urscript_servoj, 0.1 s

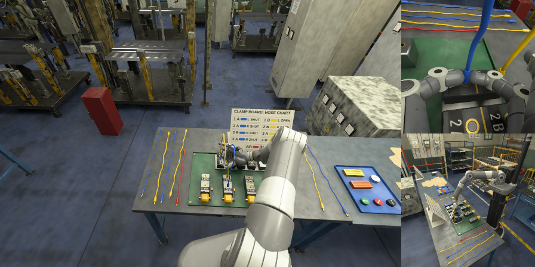R joints 42 82 7 72 41 82 -89, 656 -140 83, 43 81 -40, 90 -43 9, 6, tips 0 -18 158, 30 95 176, 0 11 159, -30 94 176. Torso joints 982. Base. Head -13 45. Camera 19 138 994, 69 -16 -71, -22 -97 0
servoj([0.7271, 1.4258, 0.1148, 1.2513, 0.7084, 1.4328, -1.5619])
rq_move(245)
set_thumb([0.000, -0.018, 0.158])
set_index([0.030, 0.095, 0.176])
set_middle([0.000, 0.011, 0.159])
set_ring([-0.030, 0.094, 0.176])
set_torso([0.982])
set_base([0.000, 0.000, 0.0000])
set_head([-0.2253, 0.7887])

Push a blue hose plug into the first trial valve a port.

servoj([0.7243, 1.4316, 0.1145, 1.2467, 0.7104, 1.4273, -1.5613])
rq_move(255)
set_thumb([0.000, -0.006, 0.151])
set_middle([0.000, -0.008, 0.147])
